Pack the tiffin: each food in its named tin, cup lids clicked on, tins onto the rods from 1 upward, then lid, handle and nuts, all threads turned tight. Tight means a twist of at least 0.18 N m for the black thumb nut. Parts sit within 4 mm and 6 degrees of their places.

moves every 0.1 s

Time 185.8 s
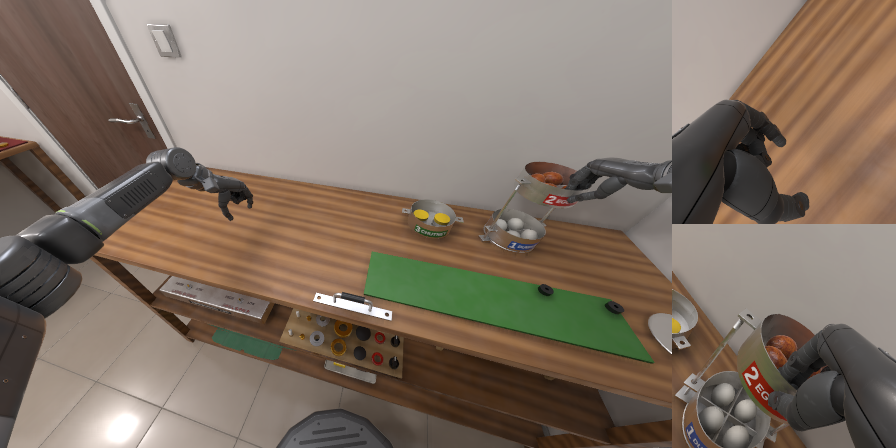C543 R644581363493595532478468592000t516538624i521551626m505548622r487548621l473556609e634556252 L426611383500600500443500418035t515488624i515419625m506457574r490460566l479461560e394565289 E494539

R498497499501497500500
R497497498501496500500
R497496498501497500500
R498497498
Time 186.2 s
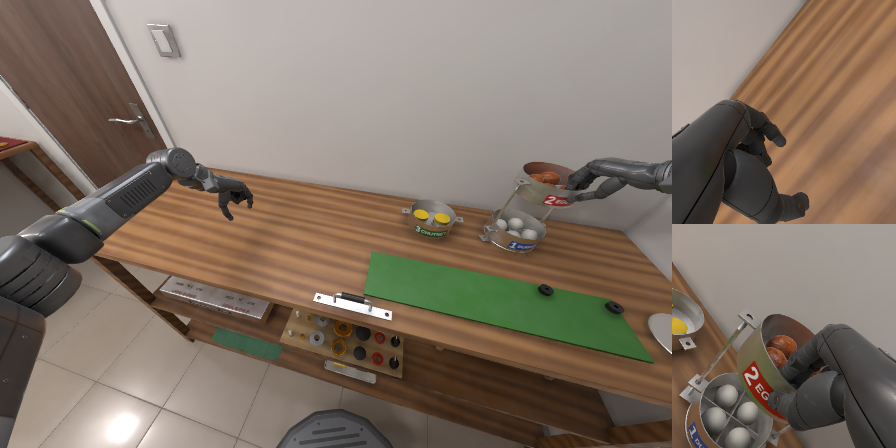C543 R643581362491595531473468591000t516538624i521551626m505548622r487548621l473556609e634557253 L426611383500600500443500418035t515488624i515419625m506457574r490460566l479461560e394565289 E494539

R499499498
R499501498
R499501499
R499501499501499500500
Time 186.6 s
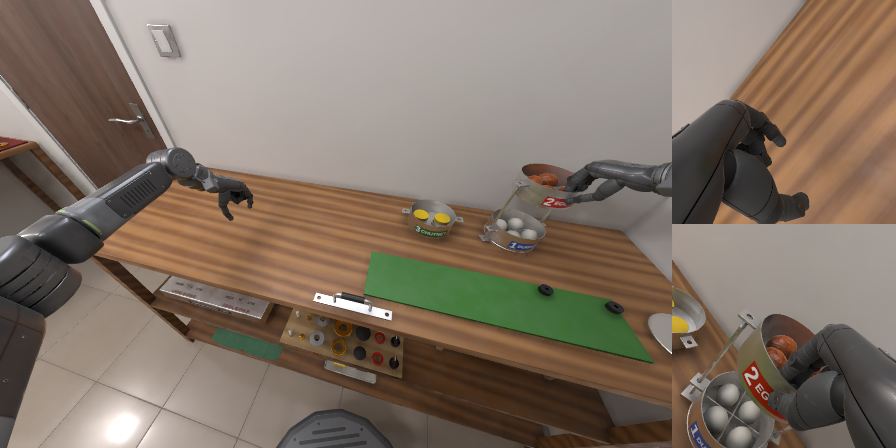C543 R643583362491595531473468591000t516538624i521551626m505548622r487548621l473556609e634557253 L426611383500600500443500418035t515488624i515419625m506457574r490460566l479461560e394565289 E494539

R499500499
hold
R499498498501501500500t498537479r502492496l499498499
R499499498501503500500
